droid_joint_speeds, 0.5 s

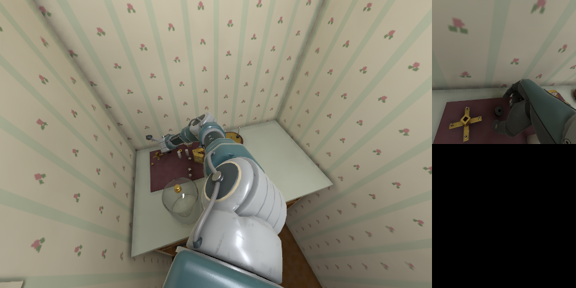R joints 49 55 -88 53 32 -41 131, 559 -565 49, 35 3 -94, 9 -100 0, 34, tips 15 13 124, 15 80 125, 6 43 74, -10 40 66, -21 39 60. Torso joints 912. Base. Head -73 49. Camera 77 -81 790, 20 -63 -75, -95 -30 0

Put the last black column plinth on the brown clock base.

[-0.04, -0.12, 0.01, -0.21, 0.02, 0.09, -0.04, 0.73, 0.000, 0.011, 0.000, 0.000, -0.009, 0.000, 0.000, 0.000, 0.000, 0.000, 0.000, 0.000, 0.000, 0.000, 0.000, 0.000, 0.000, 0.000, 0.000, 0.00, 0.00]
